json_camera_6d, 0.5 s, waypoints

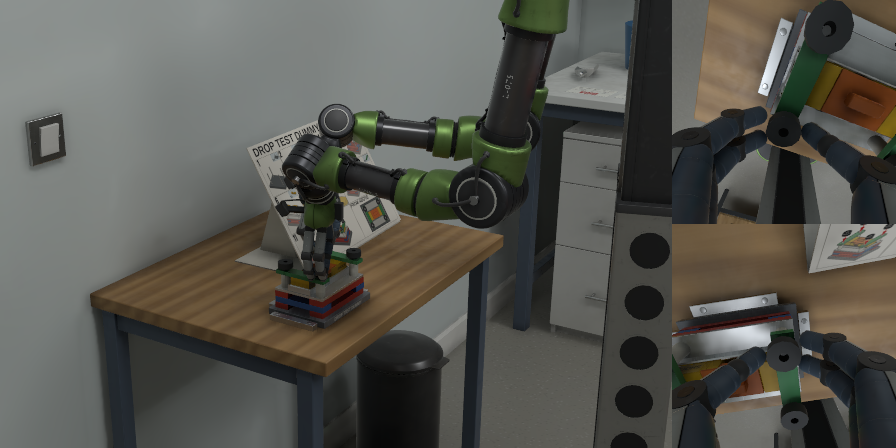R -33 36 2090, 3 93 38, 58 -32 75, 28, tips 0 -25 144, 12 22 146, -12 20 146. L -28 84 1955, 0 96 29, 29 -28 91, 29, tips 0 24 145, 12 -23 147, -12 -22 146. Base. Camera 848, 0 -94 -34
{"right": {"position": [-0.033, 0.036, 2.090], "rotation": [-0.816, -0.195, 0.544, 0.577, -0.322, 0.750], "gripper": 0.028, "thumb": [0.000, -0.025, 0.144], "index": [0.012, 0.022, 0.146], "middle": [-0.012, 0.020, 0.146]}, "left": {"position": [-0.028, 0.084, 1.955], "rotation": [-0.957, -0.090, 0.277, 0.291, -0.280, 0.915], "gripper": 0.029, "thumb": [0.000, 0.024, 0.145], "index": [0.012, -0.023, 0.147], "middle": [-0.012, -0.022, 0.146]}, "base": [0.000, 0.000, 0.000]}

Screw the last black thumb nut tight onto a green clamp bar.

{"right": {"position": [-0.032, 0.036, 2.090], "rotation": [-0.940, 0.120, -0.320, -0.341, -0.354, 0.871], "gripper": 0.025, "thumb": [0.000, -0.023, 0.146], "index": [0.012, 0.019, 0.147], "middle": [-0.012, 0.018, 0.147]}, "left": {"position": [-0.030, 0.083, 1.955], "rotation": [-0.788, 0.211, -0.578, -0.615, -0.235, 0.752], "gripper": 0.024, "thumb": [0.000, 0.022, 0.145], "index": [0.012, -0.019, 0.147], "middle": [-0.012, -0.019, 0.146]}, "base": [0.000, 0.000, 0.000]}
